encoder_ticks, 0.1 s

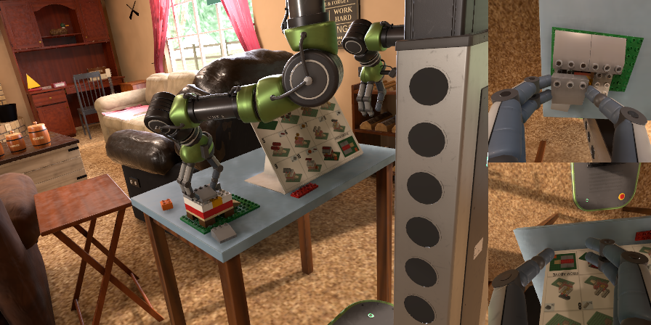R joints -5 -38 132 -40 -96 -89, 222 -279 197, -1 0 -100, 0 100 0, 42, tips 0 -30 145, 12 30 146, -12 29 147. L joints 30 -11 98 38 -104 62, 365 297 102, 8 -2 -100, -2 -100 2, 41, tips 0 28 144, 12 -30 146, -12 -30 146. Torso joints 751. Base. Camera -386 738 462, 74 -58 -33, -64 -75 -13
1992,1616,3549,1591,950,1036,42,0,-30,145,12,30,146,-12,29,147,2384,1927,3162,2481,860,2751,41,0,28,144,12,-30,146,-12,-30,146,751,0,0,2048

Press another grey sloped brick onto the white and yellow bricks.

1992,1616,3549,1591,950,1036,43,0,-30,145,12,29,147,-12,29,147,2382,1936,3150,2483,861,2753,26,0,-2,133,12,0,136,-12,-1,136,751,0,0,2048
